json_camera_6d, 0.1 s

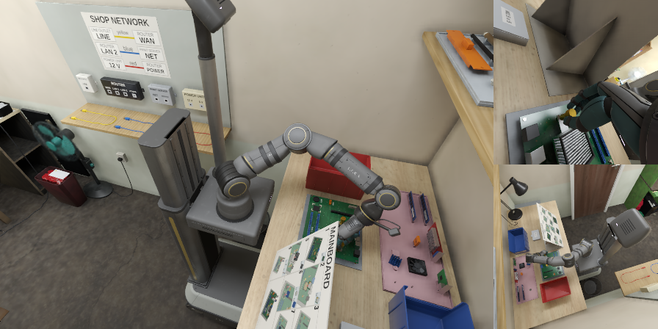R 312 259 825, 3 72 69, -96 21 -18, 12, tips 13 26 105, 21 51 106, 5 51 106. Base. Camera 839, -3 -72 -69
{"arm": {"position": [0.312, 0.259, 0.825], "rotation": [0.273, 0.662, -0.698, -0.962, 0.208, -0.178], "gripper": 0.012, "thumb": [0.013, 0.026, 0.105], "index": [0.021, 0.051, 0.106], "middle": [0.005, 0.051, 0.106]}, "base": [0.000, 0.000, 0.000]}

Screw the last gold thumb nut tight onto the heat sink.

{"arm": {"position": [0.312, 0.259, 0.824], "rotation": [0.723, 0.464, -0.512, -0.690, 0.515, -0.508], "gripper": 0.016, "thumb": [0.013, 0.025, 0.105], "index": [0.021, 0.053, 0.106], "middle": [0.005, 0.053, 0.105]}, "base": [0.000, 0.000, 0.000]}
